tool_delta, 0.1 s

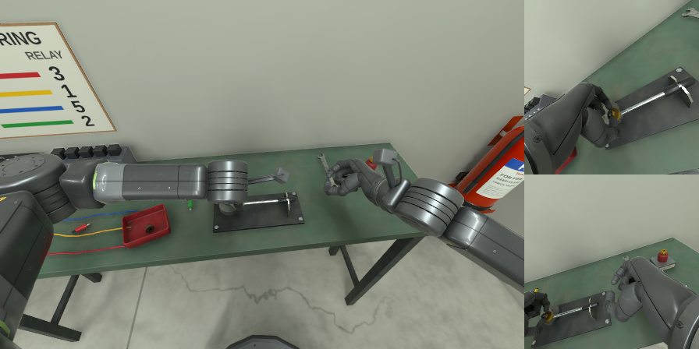R 150 404 364, -71 64 28, 37 0 93, 5, tips 17 33 106, 18 62 108, 7 44 74, -10 41 66, -21 39 59. L -64 481 362, 1 100 0, 21 0 -98, 8, tips 18 -31 106, 18 -63 108, 6 -44 74, -10 -40 66, -21 -39 59. Head 2 45. Camera 1405, 0 72 69, 100 0 0

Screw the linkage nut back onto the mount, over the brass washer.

R500500500500500500499t500500500i500500499m500500500r500500500l500500500 L500500500500500500496t500495500i500505500m500500500r500500500l500500500 E500500
